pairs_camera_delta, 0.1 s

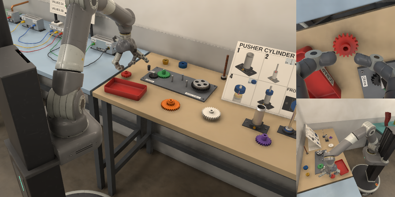R -121 -173 1670, -2 82 57, 76 -36 54, 30, tips 0 -28 158, 30 125 157, 0 25 160, -30 125 157. Base. Camera 863, 2 -83 -56

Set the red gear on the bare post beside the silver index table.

position x=+1 y=+8 z=+6 grip=+1 thumb thumb_x=+0 thumb_y=+0 thumb_z=+0 index index_x=+0 index_y=+0 index_z=+0 middle middle_x=+0 middle_y=+0 middle_z=+0 ring ring_x=+0 ring_y=+0 ring_z=+0
